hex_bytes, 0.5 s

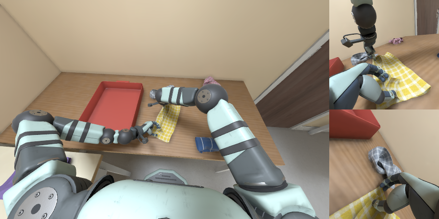R 2 609 464, 8 100 0, 4 0 100, 33, tips 13 17 104, 20 62 105, 6 62 105, -8 34 55. L -45 608 267, 59 81 -5, -24 12 -96, 32, tips 12 -17 104, 20 -62 105, 5 -62 105, -8 -34 55. Base. Head 5 55. Camera 638, 0 82 57, 100 0 0

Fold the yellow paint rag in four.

85F89176B8008008009748008008008008008008008008008008008007D98837267D36E186A9A1800800800800800800800800800800800800800800800800800
